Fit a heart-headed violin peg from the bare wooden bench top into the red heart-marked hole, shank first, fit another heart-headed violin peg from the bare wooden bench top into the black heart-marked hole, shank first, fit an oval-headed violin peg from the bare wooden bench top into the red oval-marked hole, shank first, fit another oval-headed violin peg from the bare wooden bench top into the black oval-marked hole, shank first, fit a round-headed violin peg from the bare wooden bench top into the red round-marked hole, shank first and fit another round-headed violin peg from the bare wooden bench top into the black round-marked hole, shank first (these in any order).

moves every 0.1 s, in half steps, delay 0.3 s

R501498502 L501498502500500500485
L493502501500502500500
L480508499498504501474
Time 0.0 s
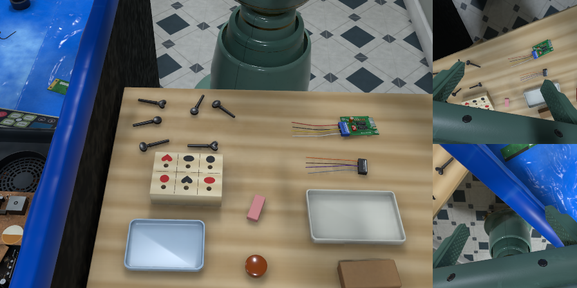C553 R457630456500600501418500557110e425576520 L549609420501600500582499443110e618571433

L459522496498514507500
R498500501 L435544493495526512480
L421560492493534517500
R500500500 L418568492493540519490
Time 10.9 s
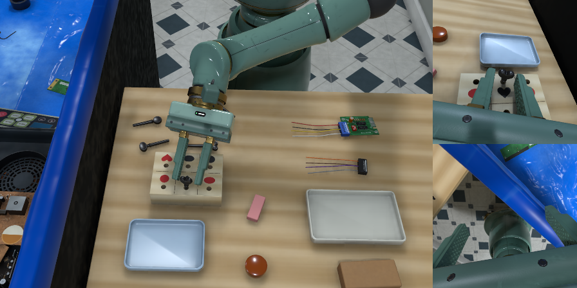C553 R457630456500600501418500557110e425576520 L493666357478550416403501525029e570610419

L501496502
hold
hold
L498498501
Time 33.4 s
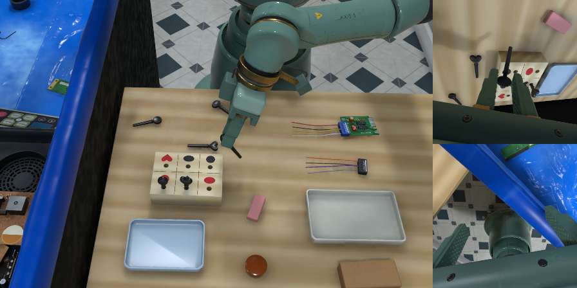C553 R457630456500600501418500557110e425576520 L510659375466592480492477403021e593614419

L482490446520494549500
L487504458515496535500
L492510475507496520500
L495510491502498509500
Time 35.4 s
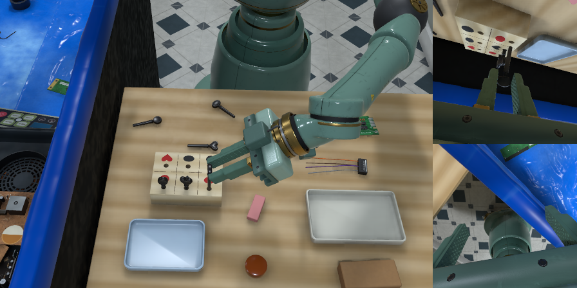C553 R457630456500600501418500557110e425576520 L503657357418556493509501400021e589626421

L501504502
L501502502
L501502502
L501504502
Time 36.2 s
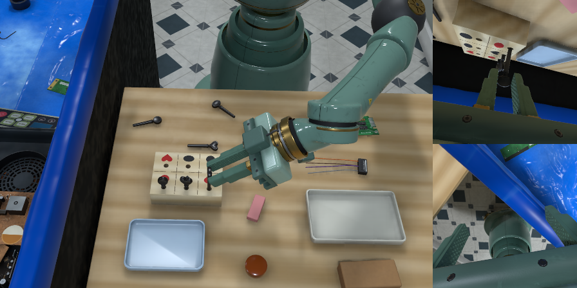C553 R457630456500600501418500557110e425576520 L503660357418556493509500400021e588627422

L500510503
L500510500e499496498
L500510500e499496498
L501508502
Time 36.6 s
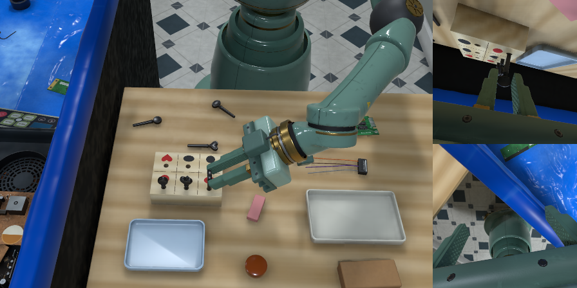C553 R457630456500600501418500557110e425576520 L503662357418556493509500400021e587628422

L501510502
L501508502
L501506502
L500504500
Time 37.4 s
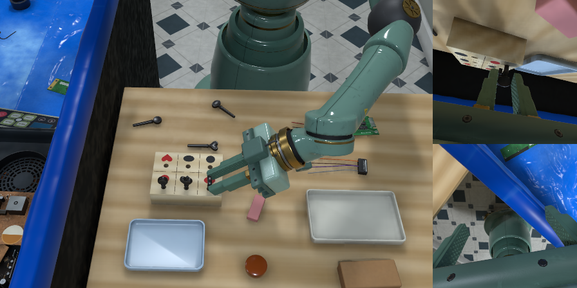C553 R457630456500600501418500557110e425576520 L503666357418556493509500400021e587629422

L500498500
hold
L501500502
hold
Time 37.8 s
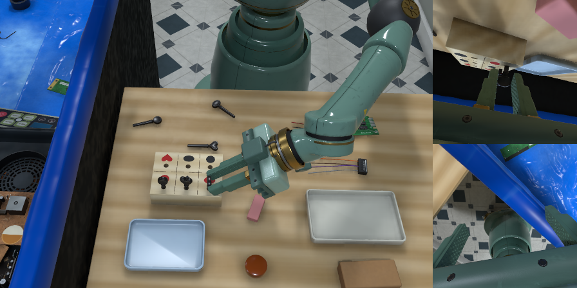C553 R457630456500600501418500557110e425576520 L503666357417556492509500400021e587629422

hold
hold
L500500500500500500510
L501500502502500499508
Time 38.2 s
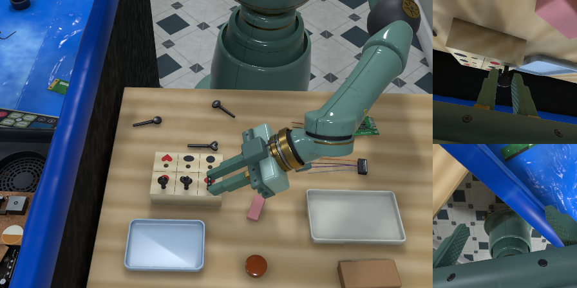C553 R457630456500600501418500557110e425576520 L503666357418556492509500400021e587629422

L500498503
hold
hold
L500498500
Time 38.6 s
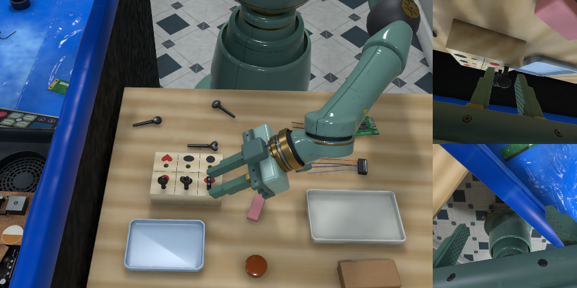C553 R457630456500600501418500557110e425576520 L503666357418556493509501400029e587629422

hold
hold
hold
hold
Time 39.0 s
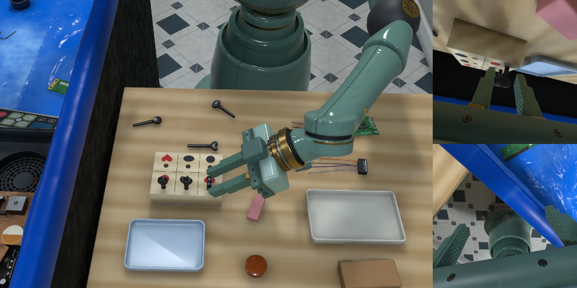C553 R457630456500600501418500557110e425576520 L503666357418557493509501400029e587629422

hold
hold
hold
L506488500498500501500
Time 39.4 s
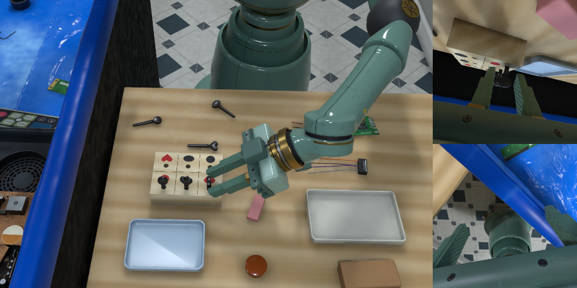C553 R457630456500600501418500557110e425576520 L503666357418557493509501400029e586629422

L511476506497500497504
L518468524498506480500
L523466544501510465505
L518482569503512458500
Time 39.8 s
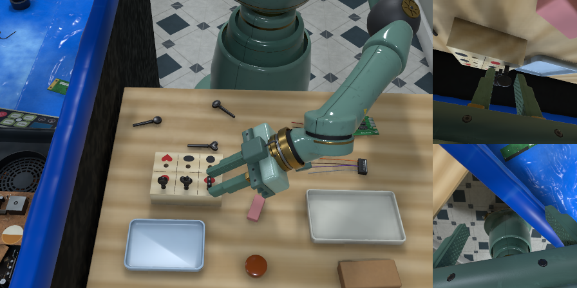C553 R457630456500600501418500557110e425576520 L504665357418556493509501400029e587629422

L513506587501512456500
L508520591501510465500
L505526584502506475500
L503524564503504482500
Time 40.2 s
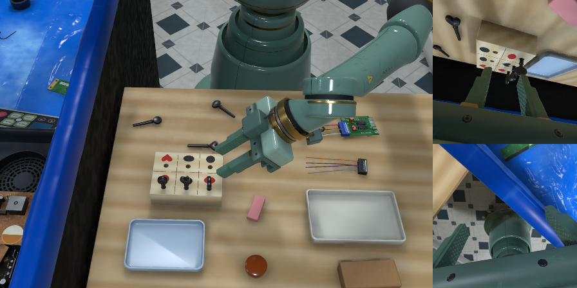C553 R457630456500600501418500557110e425576520 L508660366432573497504499400038e594621421

L503518543502504490500
L501512526500504494500
L501508513
hold
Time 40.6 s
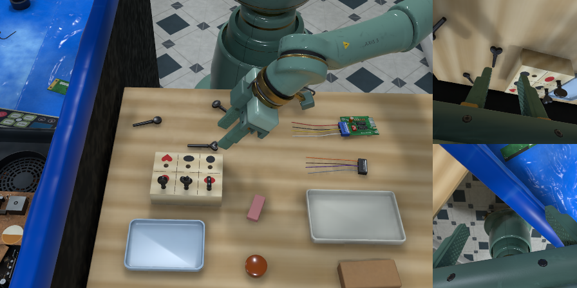C553 R457630456500600501418500557110e425576520 L509665383448585500499499400038e599619421

hold
hold
L498506501
L494514502503498500500
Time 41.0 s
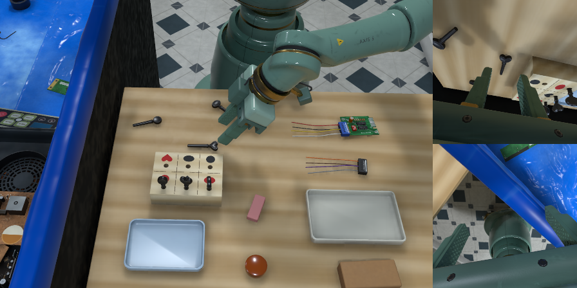C553 R457630456500600501418500557110e425576520 L509667386450587500498499400038e600619421

L490524504
L487530503500500500500
L487532501
L487532501e486508499
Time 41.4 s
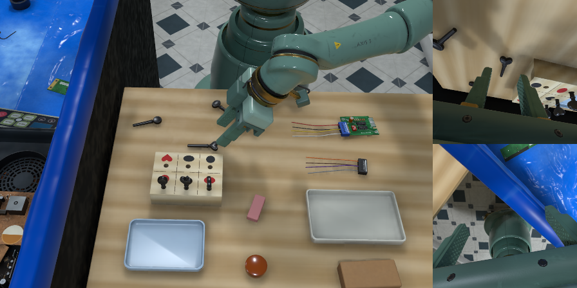C553 R457630456500600501418500557110e425576520 L508669386450587501498500400038e599620421

L489526502
L493516501
L496510501
hold
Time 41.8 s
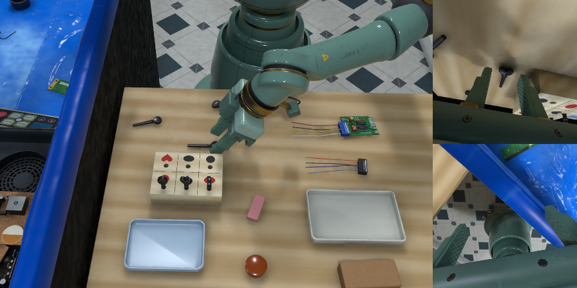C553 R457630456500600501418499557110e425576520 L505676386450587501498500400038e596623421

L498504501
L498504501500500500462
hold
hold
hold
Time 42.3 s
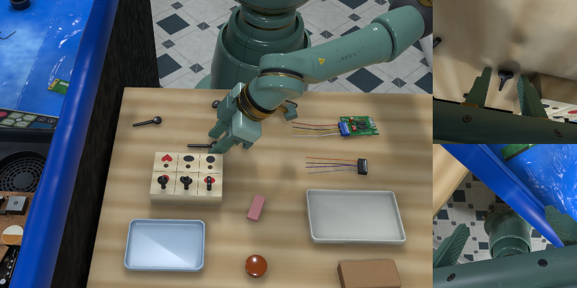C553 R457630456500600501418500557110e425576520 L504678386450587501498500400038e595624421

hold
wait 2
L498504501
hold
hold
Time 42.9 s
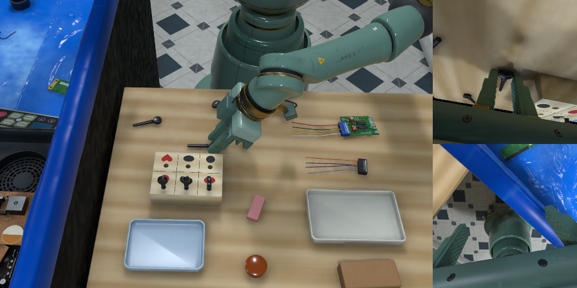C553 R457630456500600501418500557110e425576520 L504678386450587501498500400021e595624421

L498492501499502498500
L496478498495508494500
L493464495483520483500
L489460494471532473500
L486464491467538468500
L487470488467538465500
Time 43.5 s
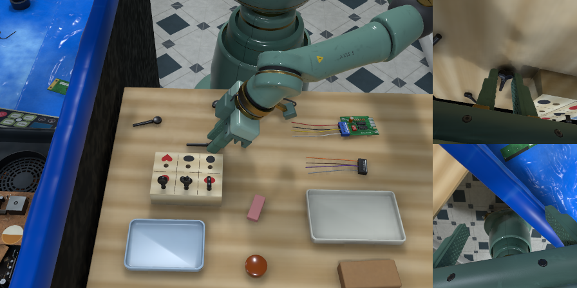C553 R457630456500600501418499557110e425576520 L504676386452588501495499400021e594623421

L485472486467538465500
L482470486465538467500
L482472486465538467500
L482474486464538465500
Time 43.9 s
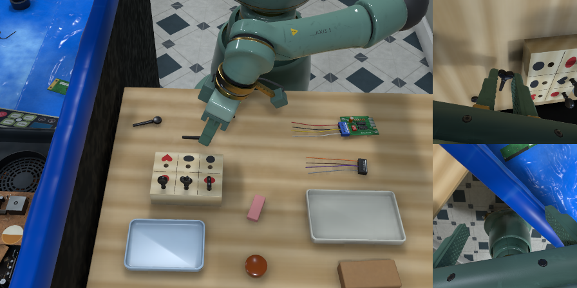C553 R457630456500600501418499557110e425576520 L501669384471595490466480408021e583616419

L481474485464536465500
L480472483464534465500
L478474484464534465500
L477474483461534465500
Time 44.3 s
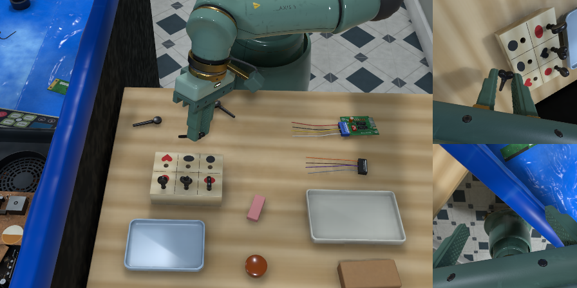C553 R457630456500600501418499557110e425576520 L497663380490595471435472429021e572611419

L477476480461532465500
L476476479460530463500e458490513
L474478480460528463500e459492514
L474482480461526465500
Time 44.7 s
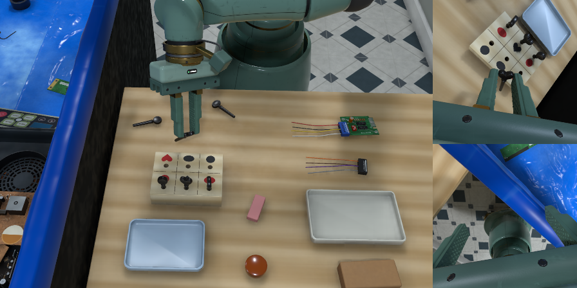C553 R457630456500600501418499557110e425576520 L492657376504584446413477457021e561608421

L476492481466522471500
L478502484472518477500
L488506489484510488500
L495508497495504497500
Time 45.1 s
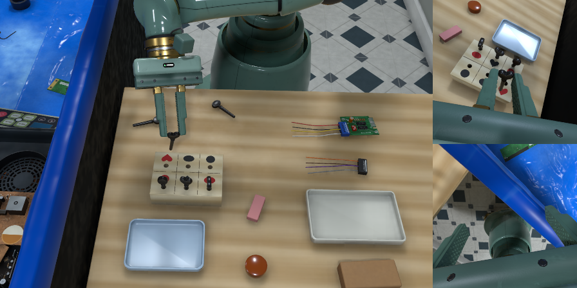C553 R457630456500600501418499557110e425576520 L486652371510560420401496484021e550608425

L500506500
hold
hold
hold
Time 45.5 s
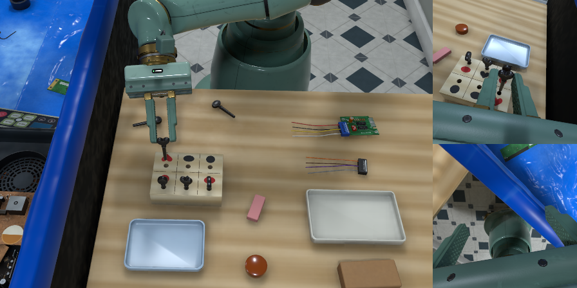C553 R457630456500600501418499557110e425576520 L483653369510550414400503491021e548609426

L501502502
L500506500
L500508500
L502510499
L503508500
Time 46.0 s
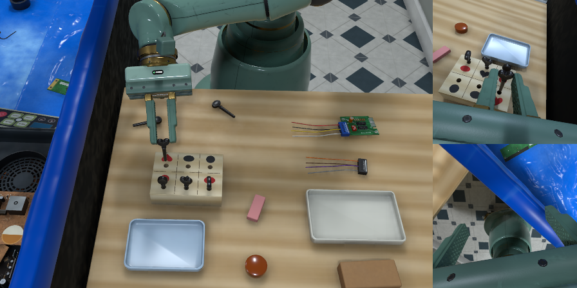C553 R457630456500600501418500557110e425576520 L484654369509551414400503491021e548609426

L501506502
L500506500
L500504500
L501504502
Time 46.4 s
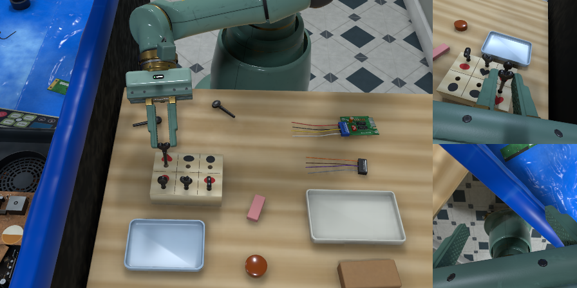C553 R457630456500600501418500557110e425576520 L484656369509551414400503491021e548611426

L501504502
L501504502
L500504503
L500504503
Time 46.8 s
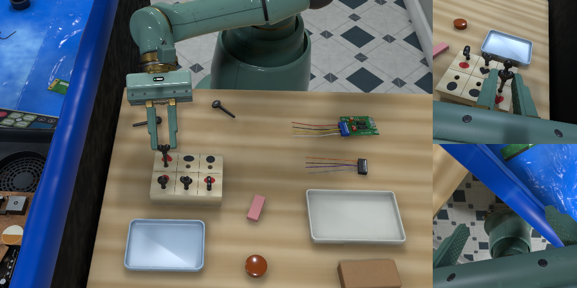C553 R457630456500600501418500557110e425576520 L484658368509551414400503491021e548611426

L500506500
L500508500
L501508502
L501508502
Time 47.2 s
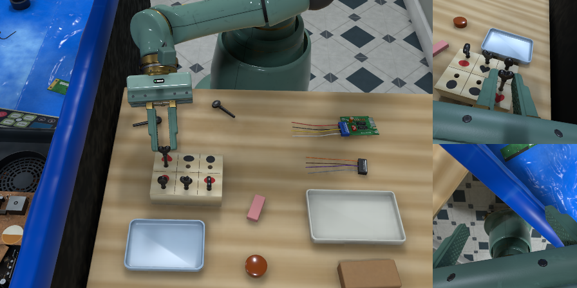C553 R457630456500600501418500557110e425576520 L484659369509551414400503491021e548612426

L500510500
L500510500
L501510502
L501510502
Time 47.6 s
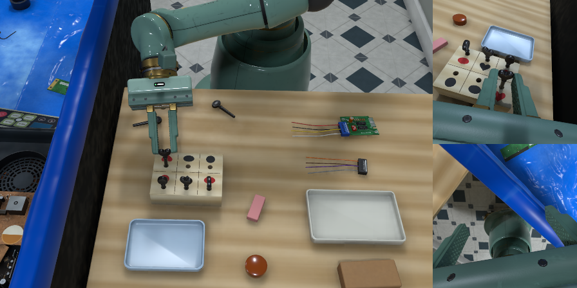C553 R457630456500600501418500557110e425576520 L484661369509551414400503491021e547614427

L501508502
L501506502
L501506502
L500504500
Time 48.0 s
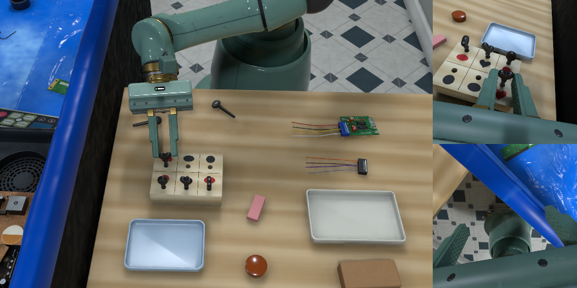C553 R457630456500600501418500557110e425576520 L484664368509551414400503491021e547615427

L500502500
hold
hold
L501502502500500500500
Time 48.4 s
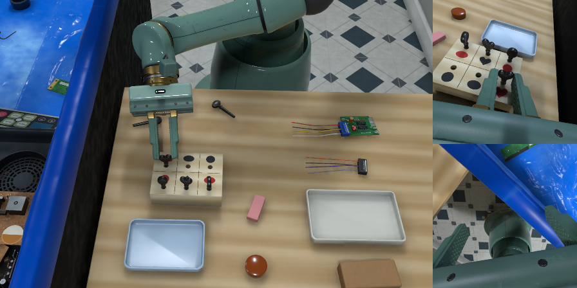C553 R457630456500600501418500557110e425576520 L484665368509551414400503491021e547615428

L501502502500500500510
L501502502500500500508
hold
hold
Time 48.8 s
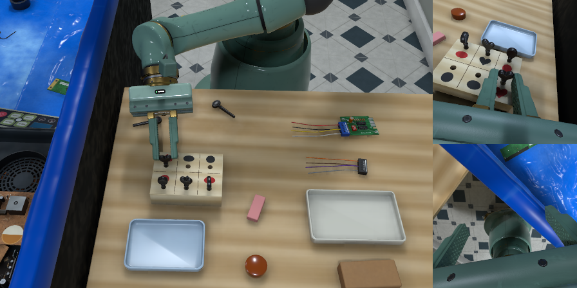C553 R457630456500600501418500557110e425576520 L484665369509550414400503491021e547616428

hold
hold
L500498500
hold
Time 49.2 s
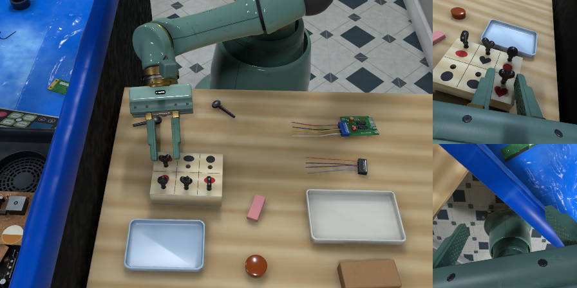C553 R457630456500600501418500557110e425576520 L484666369509550414400503491029e547616428

hold
hold
L501496502
L502486509504498502500
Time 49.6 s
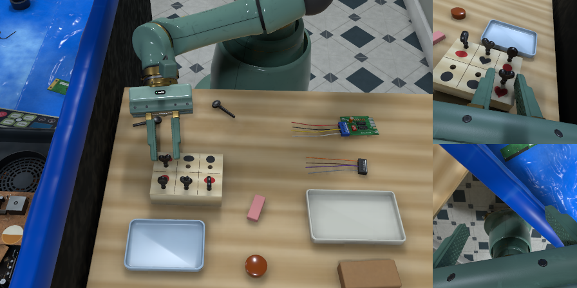C553 R457630456500600501418500557110e425576520 L484665369509550414400503491029e547616428

L506476519510492505500
L516478542519476513500e502480496
L528486568530462519506e505482496
L538498586536454519500e510490494
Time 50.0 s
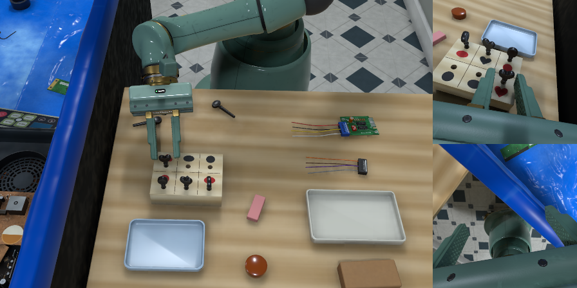C553 R457630456500600501418500557110e425576520 L484664369510551415400503490029e547615427

L545510594536452519503e513492491
L548518597532454515500e516488491
L549522598528456510500
L549526595525460507500
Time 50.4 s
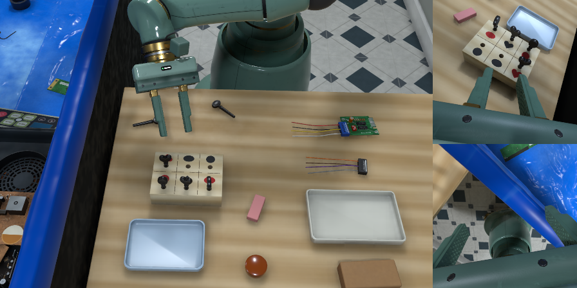C553 R457630456500600501418500557110e425576520 L489661382521568430406495466035e549612426

L548528588522466504500
L537524569515474502500
L525520547508482501500
L514512528
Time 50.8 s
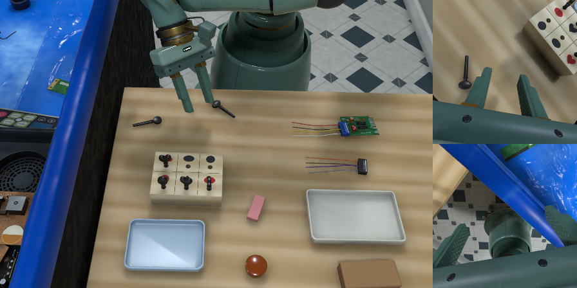C553 R457630456500600501418500557110e425576520 L501667405533584457424496436038e555608423

L508508515504496499500
hold
hold
hold
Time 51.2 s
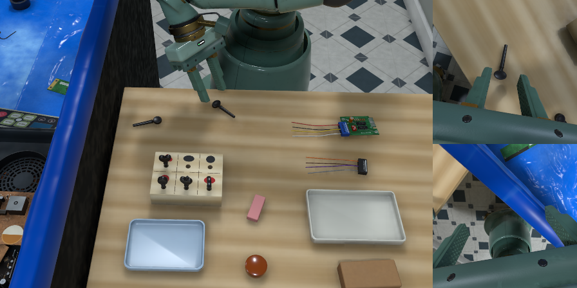C553 R457630456500600501418500557110e425576520 L505671414536586464431499428038e556607423

L503506500
L506512498
L507518496
L506520495498502501500
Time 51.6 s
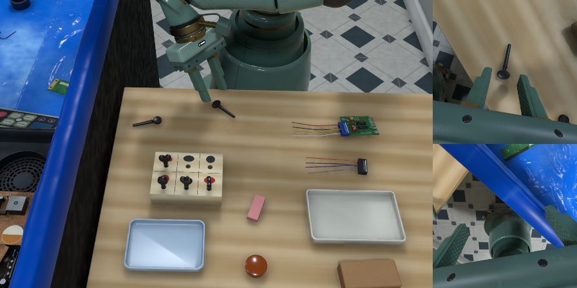C553 R457630456500600501418500557110e425576520 L506671414536587466431500427038e556608423

L506518495
L506512498
L504508499
L503504497
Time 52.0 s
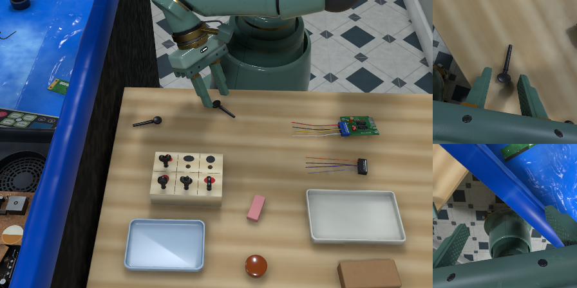C553 R457630456500600501418500557110e425576520 L507675413536587465431500428038e557610422

L502502499
hold
L501500502500500500462
hold
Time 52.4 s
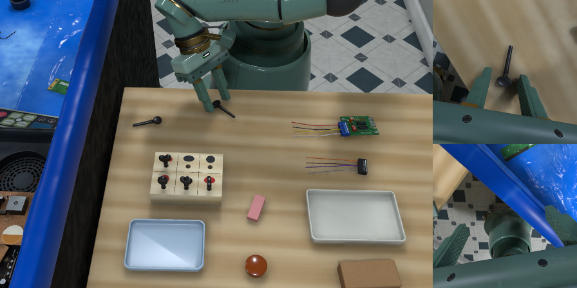C553 R457630456500600501418500557110e425576520 L508677413536587465431500428038e558612422

hold
hold
hold
hold
